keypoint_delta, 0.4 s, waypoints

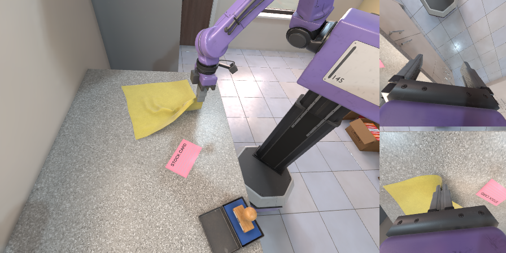R 86 451 495, -1 100 0, 26 0 -97, 3. L 497 274 163, 0 100 0, 76 0 -65, 94. Camera 537, 8 78 62, 99 -10 0

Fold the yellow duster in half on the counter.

R479480588499499506501499497 L499500500
